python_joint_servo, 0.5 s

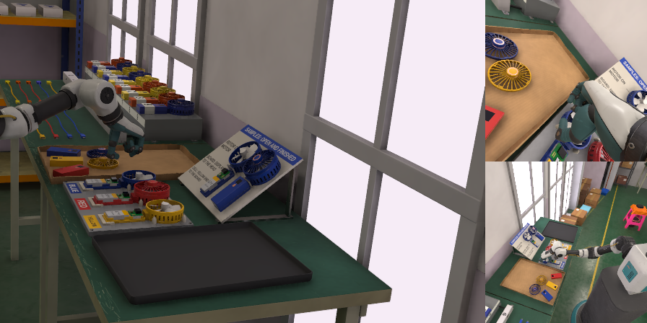R joints 14 30 92 25 -69 9, 512 -420 69, 0 0 -100, 99 -13 0, 21, tips 17 21 107, 17 72 108, 7 43 74, -10 40 66, -22 39 60. Torso joints 454. Base. Camera -831 -1784 645, 78 56 -28, 60 -79 9
arm.servo_j([0.238, 0.521, 1.602, 0.428, -1.196, 0.150])
arm.gripper.move(0.021)
arm.move_thumb(0.017, 0.021, 0.107)
arm.move_index(0.017, 0.072, 0.108)
arm.move_middle(0.007, 0.043, 0.074)
arm.move_ring(-0.010, 0.040, 0.066)
arm.move_little(-0.022, 0.039, 0.060)
torso.move(0.454)
base.move(0.000, 0.000, 0.000)

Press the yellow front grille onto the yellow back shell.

arm.servo_j([0.364, 0.162, 1.522, 0.066, -1.248, 0.147])
arm.gripper.move(0.022)
arm.move_thumb(0.016, 0.021, 0.106)
arm.move_index(0.016, 0.072, 0.108)
arm.move_middle(0.007, 0.043, 0.075)
arm.move_little(-0.021, 0.039, 0.060)
